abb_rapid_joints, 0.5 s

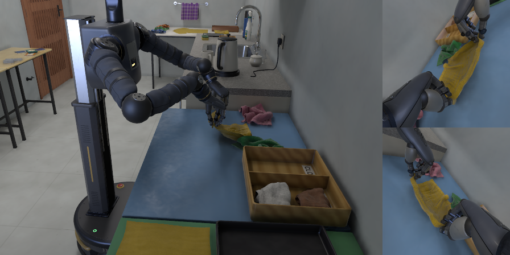R joints 61 50 -73 119 48 -64 41, 501 -125 119, 0 0 -100, 87 49 0, 1, tips 15 36 126, 20 54 126, 4 51 126, -12 47 122, -28 49 110. L joints 51 38 -64 114 40 -71 37, 508 74 97, 0 0 -100, -86 51 0, 0, tips 15 -38 125, 20 -54 126, 3 -50 125, -12 -47 122, -28 -49 109. Torso joints 686. Base. Camera 558 -1333 670, -11 89 -43, 99 14 2
T_ROB_R: MoveAbsJ [61.4,49.6,-73.4,118.8,48.1,-64.5,41.0], vmax, fine, tool0;
T_ROB_R: g_MoveTo 1.4;
T_ROB_R: Set_thumb [14.6,36.1,125.6];
T_ROB_R: Set_index [20.5,53.6,126.5];
T_ROB_R: Set_middle [3.7,51.2,126.1];
T_ROB_R: Set_ring [-12.1,46.9,122.1];
T_ROB_R: Set_little [-27.8,48.6,109.7];
T_ROB_L: MoveAbsJ [50.9,37.8,-64.2,114.1,40.1,-71.2,37.3], vmax, fine, tool0;
T_ROB_L: g_MoveTo 0.0;
T_ROB_L: Set_thumb [15.1,-38.0,125.4];
T_ROB_L: Set_index [20.2,-53.5,126.1];
T_ROB_L: Set_middle [3.2,-50.0,125.4];
T_ROB_L: Set_ring [-12.4,-47.0,121.8];
T_ROB_L: Set_little [-27.6,-49.0,109.2];
Set_torso [685.5];
Set_base [0.0,0.0,0.0];

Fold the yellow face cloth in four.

T_ROB_R: MoveAbsJ [64.4,55.1,-70.4,125.1,54.0,-67.8,40.8], vmax, fine, tool0;
T_ROB_R: g_MoveTo 0.0;
T_ROB_R: Set_thumb [17.9,63.6,114.8];
T_ROB_R: Set_index [19.6,38.9,120.8];
T_ROB_R: Set_middle [4.7,43.2,122.5];
T_ROB_R: Set_ring [-12.5,47.2,122.0];
T_ROB_L: MoveAbsJ [56.6,36.1,-62.7,121.0,44.2,-81.0,42.3], vmax, fine, tool0;
T_ROB_L: Set_thumb [17.8,-64.1,114.6];
T_ROB_L: Set_index [19.6,-39.2,120.1];
T_ROB_L: Set_middle [4.9,-44.3,121.6];
T_ROB_L: Set_ring [-12.4,-46.4,121.7];
T_ROB_L: Set_little [-27.5,-49.6,109.1];
